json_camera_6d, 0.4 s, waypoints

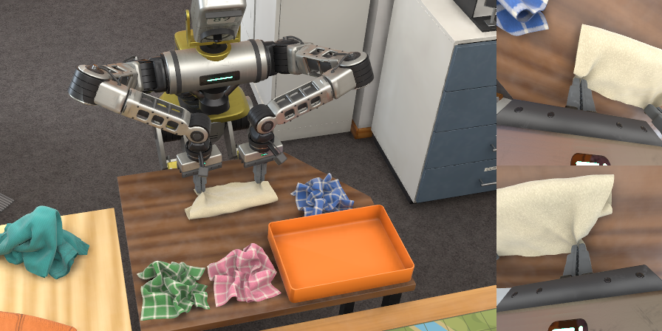R -131 60 1930, -2 74 67, -92 25 -31, 2. L 31 34 1963, -2 74 68, -92 25 -30, 2. Base. Camera 2164, 2 -74 -67
{"right": {"position": [-0.131, 0.060, 1.930], "rotation": [0.401, 0.622, -0.673, -0.916, 0.254, -0.311], "gripper": 0.002}, "left": {"position": [0.031, 0.034, 1.963], "rotation": [0.391, 0.628, -0.672, -0.920, 0.249, -0.302], "gripper": 0.002}, "base": [0.000, 0.000, 0.000]}

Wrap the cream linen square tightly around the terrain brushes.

{"right": {"position": [-0.134, 0.060, 1.931], "rotation": [0.400, 0.623, -0.672, -0.916, 0.253, -0.310], "gripper": 0.024}, "left": {"position": [0.031, 0.032, 1.965], "rotation": [0.391, 0.629, -0.672, -0.920, 0.249, -0.302], "gripper": 0.025}, "base": [0.000, 0.000, 0.000]}
